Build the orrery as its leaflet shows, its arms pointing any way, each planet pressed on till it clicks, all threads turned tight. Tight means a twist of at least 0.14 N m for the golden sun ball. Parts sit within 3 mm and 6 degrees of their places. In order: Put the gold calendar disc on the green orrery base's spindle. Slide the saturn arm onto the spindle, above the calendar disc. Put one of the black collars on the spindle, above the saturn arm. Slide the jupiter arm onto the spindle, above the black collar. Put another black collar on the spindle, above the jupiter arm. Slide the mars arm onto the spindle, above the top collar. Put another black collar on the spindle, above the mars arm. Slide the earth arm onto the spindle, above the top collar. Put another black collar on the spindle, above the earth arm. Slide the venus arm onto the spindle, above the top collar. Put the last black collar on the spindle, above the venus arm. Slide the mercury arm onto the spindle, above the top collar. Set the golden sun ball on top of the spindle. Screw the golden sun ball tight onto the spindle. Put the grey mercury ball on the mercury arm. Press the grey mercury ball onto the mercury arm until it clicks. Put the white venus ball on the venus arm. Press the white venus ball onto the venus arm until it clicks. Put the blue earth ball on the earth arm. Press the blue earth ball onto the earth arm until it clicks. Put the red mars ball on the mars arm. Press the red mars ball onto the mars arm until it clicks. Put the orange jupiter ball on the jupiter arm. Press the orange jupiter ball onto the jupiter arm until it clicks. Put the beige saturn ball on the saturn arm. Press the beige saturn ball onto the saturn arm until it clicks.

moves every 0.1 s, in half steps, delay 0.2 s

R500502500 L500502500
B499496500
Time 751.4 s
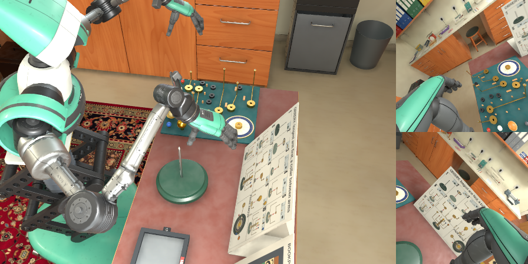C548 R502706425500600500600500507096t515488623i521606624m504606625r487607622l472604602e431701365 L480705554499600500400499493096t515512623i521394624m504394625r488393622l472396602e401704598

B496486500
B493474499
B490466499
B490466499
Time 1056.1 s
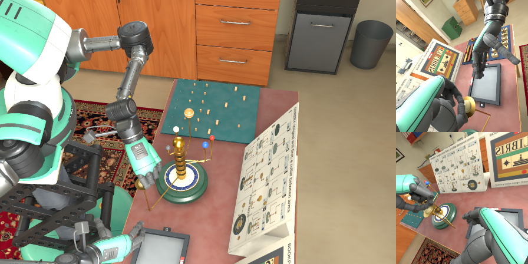C548 R439737377486548587597526501096t515488623i521606624m504606625r487607622l472604602e339699341 L455725405500600500450500587000t517459605i520449606m506456569r490460562l479461556e444682511

L529460563t499517502i497482502r500499503
L537468580t499513502i497488501r500500502l500500502
L539472582t500505500e490494569
L530476567i499499500r500501501
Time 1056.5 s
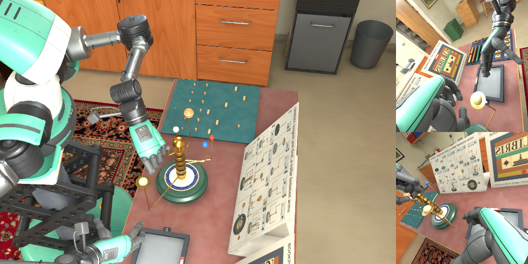C548 R439737377486548587597526501096t515488623i521606624m504606625r487607622l472604602e339699341 L459715414501600500450500587013t517473606i518433607m506456574r490459565l479461559e443680522

L520478545
L509490523
hold
hold
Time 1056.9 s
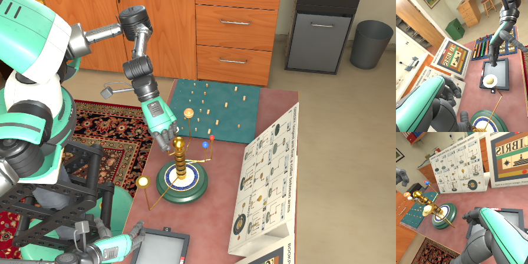C548 R439737377486548587597526501096t515488623i521606624m504606625r487607622l472604602e339699341 L465710427500600500450500587017t517475606i517431607m506456574r490460566l479461559e441680531

hold
hold
hold
hold
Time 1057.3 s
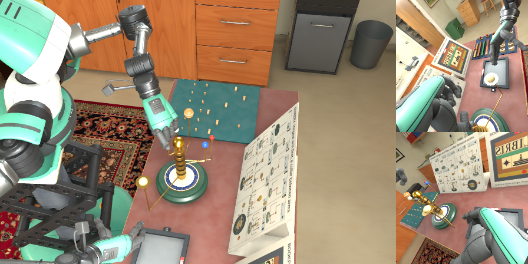C548 R439737377486548587597526501096t515488623i521606624m504606625r487607622l472604602e339699341 L465710428500600500450500587017t517475606i517431607m506456574r490460566l479461559e441679531

hold
hold
hold
hold
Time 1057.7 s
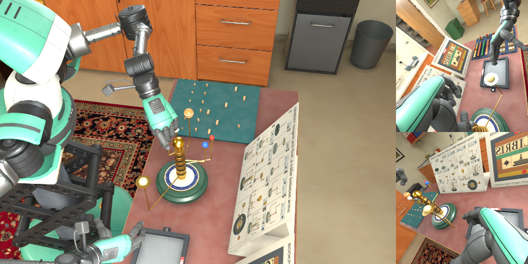C548 R439737377486548587597526501096t515488623i521606624m504606625r487607622l472604602e339699341 L465710428500600500450500587017t517475606i517431607m506456574r490460566l479461559e441679531

done
